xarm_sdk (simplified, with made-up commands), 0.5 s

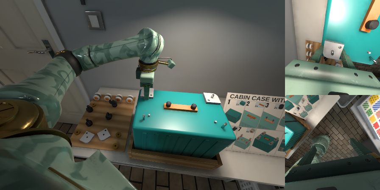R 415 -391 500, 0 0 -100, 0 -100 0, 110. L 448 262 275, 0 0 -100, -86 -51 0, 55. Base. Head 38 45. Camera 142 50 626, 56 43 -71, 61 -79 0
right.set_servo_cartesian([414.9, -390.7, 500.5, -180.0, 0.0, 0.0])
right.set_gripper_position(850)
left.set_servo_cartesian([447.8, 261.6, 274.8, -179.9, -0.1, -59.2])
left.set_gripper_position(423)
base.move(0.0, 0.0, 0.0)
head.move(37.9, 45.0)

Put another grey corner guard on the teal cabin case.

right.set_servo_cartesian([415.0, -390.7, 500.4, -180.0, 0.0, 0.0])
left.set_servo_cartesian([447.9, 261.1, 281.7, -180.0, -0.1, -59.2])
left.set_gripper_position(523)
base.move(0.1, -0.2, 0.0)
